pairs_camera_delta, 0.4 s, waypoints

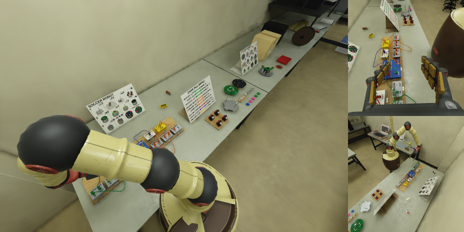R -299 245 758, 62 0 79, 62 61 -49, 90. Base. Camera 1075, 1 -61 -79

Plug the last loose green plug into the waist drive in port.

position x=+72 y=-72 z=+45 rotation rx=+0.5 ry=+0.0 rz=-0.1 grip=+41 | base forward=+0 left=+0 turn_left=+0.0
